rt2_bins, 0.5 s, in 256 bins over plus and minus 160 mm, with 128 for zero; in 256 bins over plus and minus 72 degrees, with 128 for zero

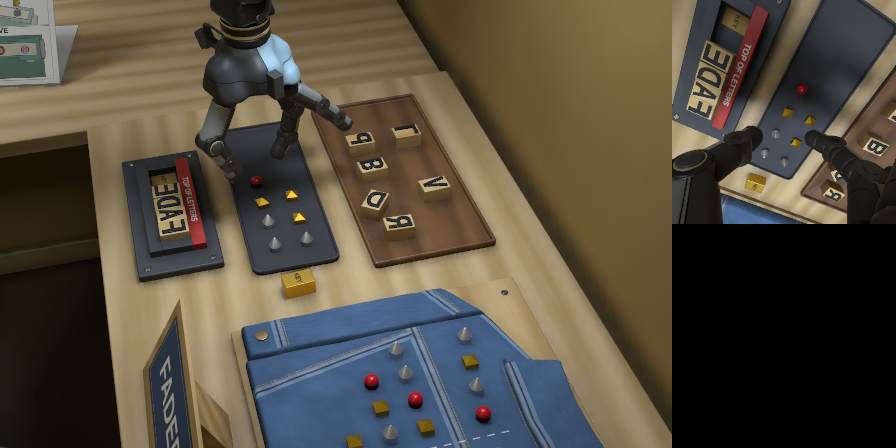R 538 303 72, -1 0 -100, 75 66 -1, 48, tips 0 -37 176, 30 124 157, 0 35 178, -30 125 157. Camera 709 -760 873, -5 76 -65, 100 4 -2

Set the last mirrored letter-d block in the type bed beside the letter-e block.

0 224 125 123 128 128 167 175 128 128 128 128 128 128 128 128 128 128 128 128
